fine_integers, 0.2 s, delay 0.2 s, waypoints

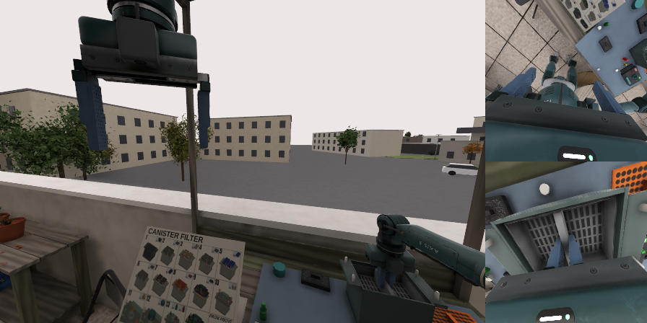R 433 -610 137, 0 0 -100, -56 -83 0, 11. L 352 20 607, 0 0 -100, 0 -100 0, 110. Base. Camera 118 -27 608, 95 -29 -14, -29 -96 0
43280,-60967,13668,30021,-9182,6,1114,35187,2023,60672,31408,0,24,11000,0,0,0

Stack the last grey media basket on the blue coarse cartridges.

43269,-60927,13561,30013,-9179,24,2213,35178,2040,60673,31407,0,25,11000,-11,15,-1
